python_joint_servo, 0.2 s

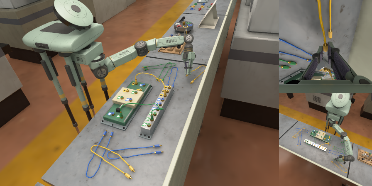R joints -54 102 96 36 44 96 -50, 826 280 76, 15 -53 -83, 87 -32 37, 13. Torso joints 591. Base. Camera 1081 -939 893, -38 68 -63, 90 42 -9
arm.servo_j([-0.946, 1.787, 1.680, 0.627, 0.769, 1.684, -0.875])
arm.gripper.move(0.013)
torso.move(0.591)
base.move(0.000, 0.000, 0.000)

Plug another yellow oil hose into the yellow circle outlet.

arm.servo_j([-1.036, 1.845, 1.641, 0.775, 0.740, 1.611, -0.791])
arm.gripper.move(0.000)
torso.move(0.593)
